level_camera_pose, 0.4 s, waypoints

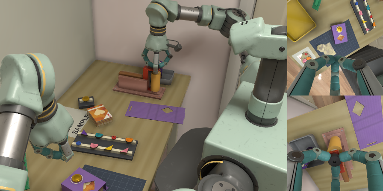R 63 627 1110, 0 100 0, -90 0 -43, 19, tips 0 -19 132, 14 9 132, -15 10 132. L -170 509 515, 7 97 25, 24 -26 93, 0, tips 0 7 146, 6 -5 147, -7 -4 147. Base. Camera 744, 1 56 83, 100 -2 0
R516657527500600500410500457019t500500500i500500500m500500500 L457627379507597525524474593000t500500500i500500500m500500500 B500500500

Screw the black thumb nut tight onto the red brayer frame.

R516657527500600500406500535004t500506496i491494494m509494494 L458627379t500497498i496503498m504502497
